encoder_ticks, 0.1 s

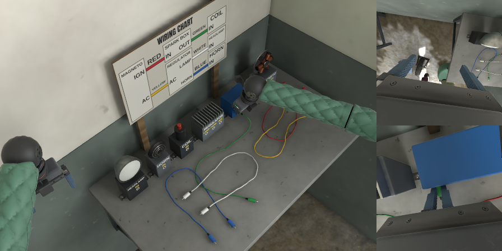R joints 35 36 -41 78 40 -69 19, 904 -361 50, 35 3 -94, 9 -100 1, 12. L joints 63 55 -60 94 75 -98 34, 822 421 352, 0 0 -100, 0 -100 0, 110. Torso joints 916. Base. Camera 165 376 1288, 52 -33 -79, -60 -80 -6
2445,2457,1583,2936,2509,1263,2268,12,2760,2675,1370,3121,2901,935,2435,110,916,0,0,2048

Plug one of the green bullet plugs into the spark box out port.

2443,2459,1585,2940,2514,1262,2267,26,2760,2675,1370,3121,2901,935,2435,110,916,0,0,2048
